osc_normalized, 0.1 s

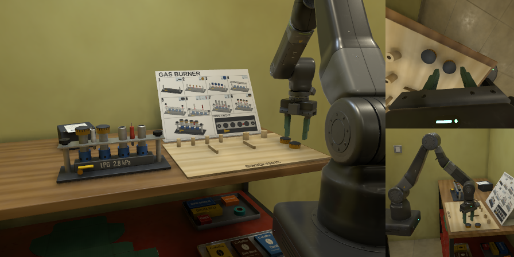R 552 -78 55, 0 1 -100, -72 -70 0, 52. Base. Camera -409 337 325, 97 -6 -24, -6 -100 -1

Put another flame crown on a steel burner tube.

[0.000, 0.005, -0.002, 0.000, 0.000, 0.000, 0.06, 0.000, 0.000, 0.000]
